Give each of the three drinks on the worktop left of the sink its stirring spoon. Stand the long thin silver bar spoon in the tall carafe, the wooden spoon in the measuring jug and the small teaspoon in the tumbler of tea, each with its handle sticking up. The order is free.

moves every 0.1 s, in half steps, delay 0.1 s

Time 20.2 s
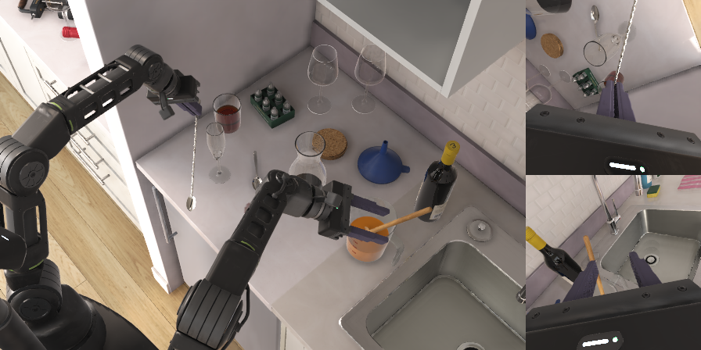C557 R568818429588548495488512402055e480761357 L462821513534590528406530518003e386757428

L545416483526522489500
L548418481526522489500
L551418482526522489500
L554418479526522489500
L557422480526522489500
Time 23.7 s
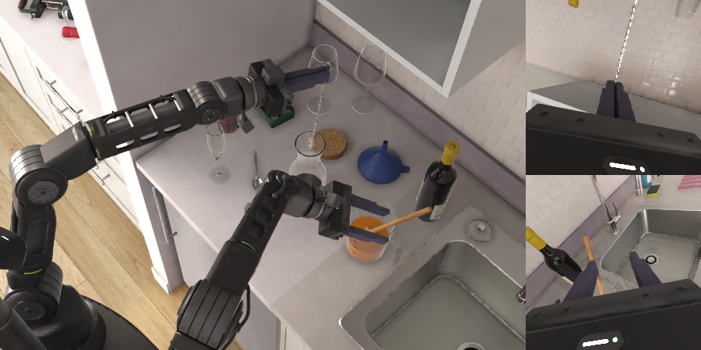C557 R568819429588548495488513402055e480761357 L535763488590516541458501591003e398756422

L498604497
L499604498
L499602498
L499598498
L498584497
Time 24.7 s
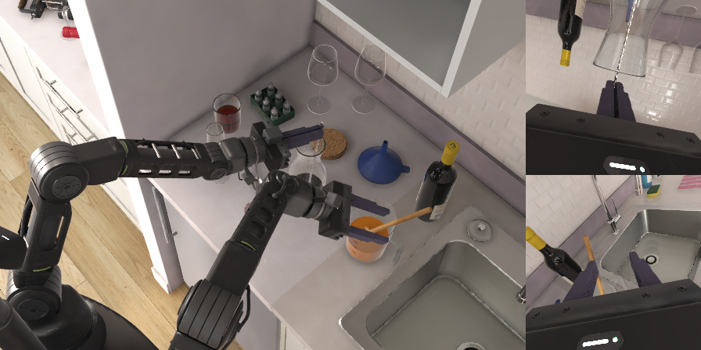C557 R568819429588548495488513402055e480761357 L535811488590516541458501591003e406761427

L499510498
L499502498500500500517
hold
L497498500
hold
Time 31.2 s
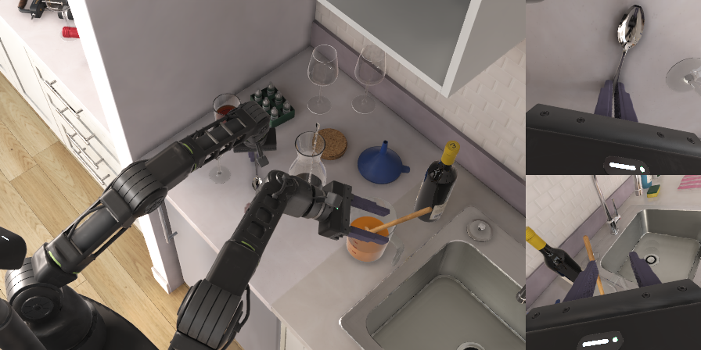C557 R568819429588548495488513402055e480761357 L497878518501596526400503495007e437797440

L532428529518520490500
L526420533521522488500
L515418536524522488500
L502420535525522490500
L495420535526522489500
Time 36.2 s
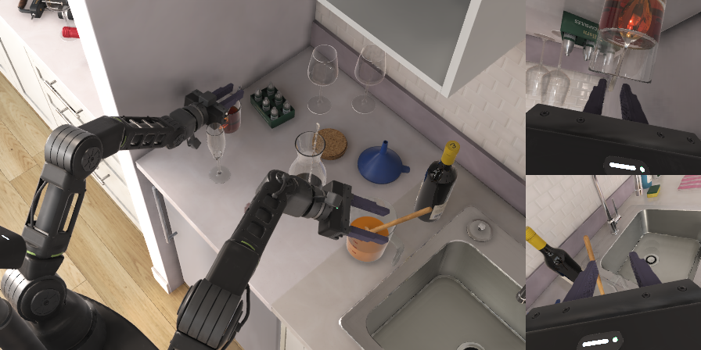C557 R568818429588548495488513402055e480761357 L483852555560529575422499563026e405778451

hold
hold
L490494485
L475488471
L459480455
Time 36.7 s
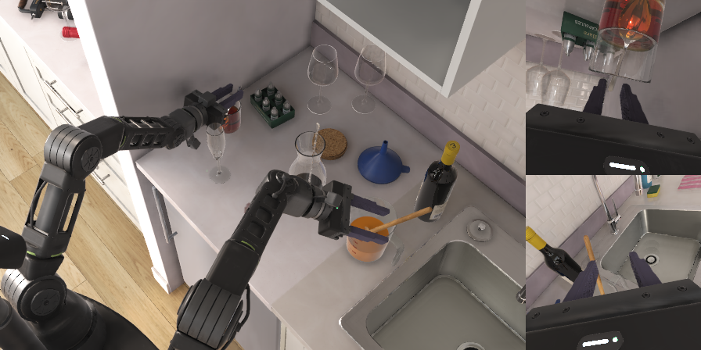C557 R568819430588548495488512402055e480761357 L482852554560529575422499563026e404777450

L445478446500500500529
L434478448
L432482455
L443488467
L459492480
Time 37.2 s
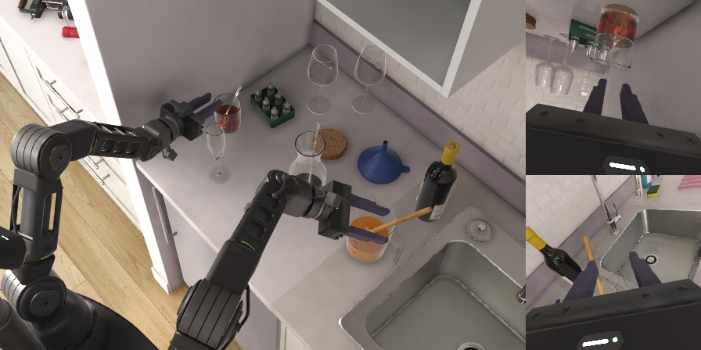C557 R568818429588548495488512402055e480761357 L467847541559529575422499562026e391766443

L479496491
hold
hold
hold
hold
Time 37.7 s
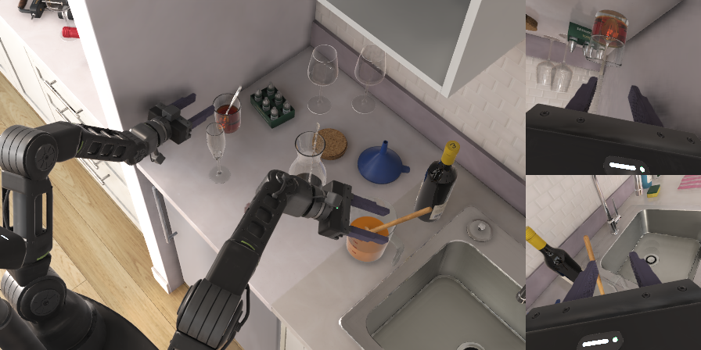C557 R568819430588548495488512402055e480761357 L462846539560529575422499562055e387764441

hold
hold
hold
hold
hold
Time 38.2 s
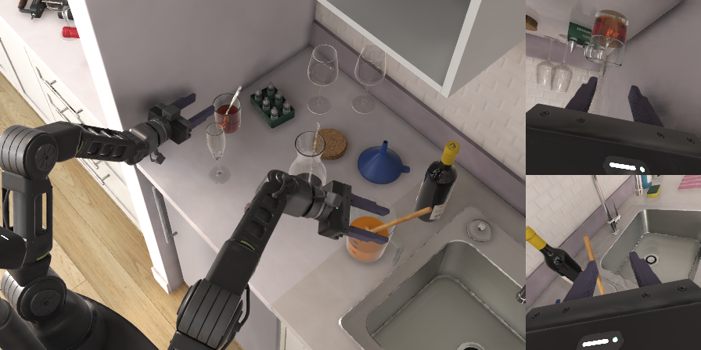C557 R568818429588548495488512402055e480761357 L462846539559529575422499562055e387764441

hold
hold
hold
hold
hold
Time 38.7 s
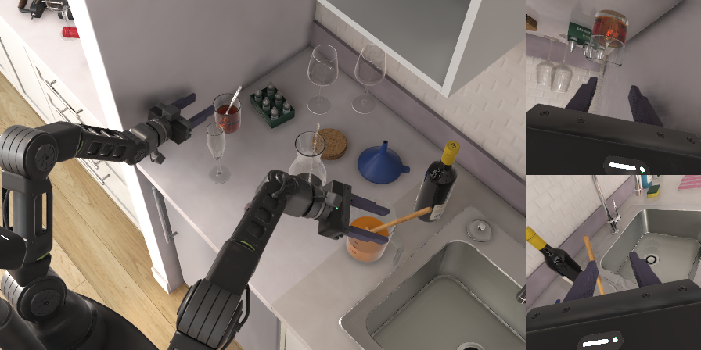C557 R568818429588548495488513402055e480761357 L462846539560529575422499562055e387764441

hold
hold
hold
hold
hold
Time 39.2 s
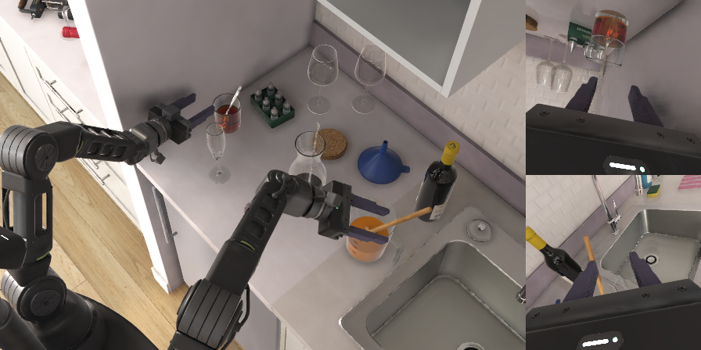C557 R568818429588548495488512402055e480761357 L462846539559529575422499562055e387764441

done
